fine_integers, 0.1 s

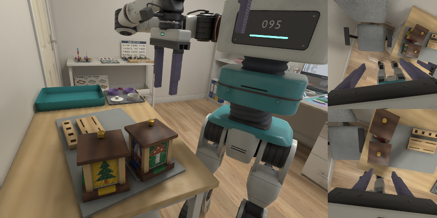R 333 -222 263, 1 0 -100, -33 -94 0, 70. L 436 60 442, 0 0 -100, 0 -100 0, 128. Base. Camera 785 76 428, -76 -50 -40, -57 82 7
33346,-22159,26325,-30966,5237,-148,6954,43643,5990,44206,31407,27,-6,12800,0,0,0

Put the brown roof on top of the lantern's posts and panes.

29455,-22421,27994,-30994,5242,23,6954,43648,5975,44211,31412,28,7,12800,-2,4,2
